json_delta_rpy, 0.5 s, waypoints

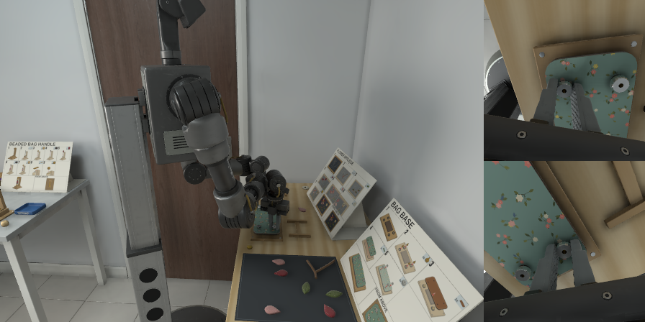R 399 -51 44, 0 0 -100, 71 -70 0, 18. L 411 131 44, 0 0 -100, 71 -70 0, 19. Base. Camera -65 -976 714, 31 89 -34, 94 -34 -2

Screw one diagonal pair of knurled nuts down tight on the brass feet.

{"right": {"position": {"x": 1.0, "y": -0.7, "z": -0.1}, "rotation": {"roll": -0.1, "pitch": 0.0, "yaw": -17.7}, "grip": 0.00}, "left": {"position": {"x": 0.1, "y": 0.0, "z": -0.1}, "rotation": {"roll": 0.0, "pitch": 0.1, "yaw": -17.7}, "grip": 0.00}, "base": {"forward": 0.1, "left": 0.0, "turn_left": 0.0}}
